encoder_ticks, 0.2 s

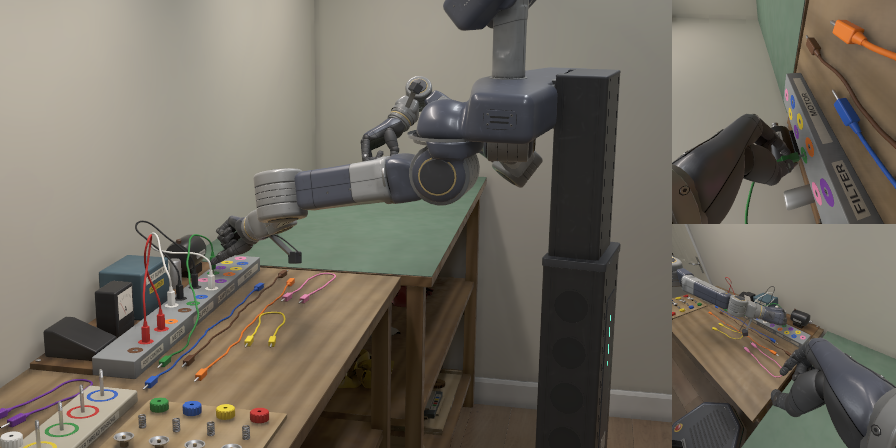R joints 77 72 -55 77 111 -100 -13, 424 -357 240, -29 50 -82, 87 50 0, 14, tips 15 26 124, 15 66 125, 7 44 74, -10 40 66, -21 39 59. L joints 5 78 -106 60 16 -30 22, 698 -59 68, 76 24 -61, -34 94 -6, 0, tips 14 -37 124, 16 -57 126, 7 -45 62, -10 -43 56, -22 -42 51. Torso joints 590. Base. Camera -442 1829 681, 40 -89 -24, -91 -41 0
2921,2865,1421,2929,3309,907,1898,14,15,26,124,15,66,125,7,44,74,-10,40,66,-21,39,59,2100,2932,843,2725,2231,1701,2296,0,14,-37,124,16,-57,126,7,-45,62,-10,-43,56,-22,-42,51,590,0,0,2048

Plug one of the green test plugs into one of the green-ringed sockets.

2921,2863,1420,2930,3307,908,1897,14,15,26,124,15,67,126,6,44,74,-10,40,66,-21,39,59,2083,2987,795,2673,2537,1766,2135,0,21,-82,96,27,-11,93,6,-45,62,-10,-43,56,-21,-42,51,591,0,0,2048
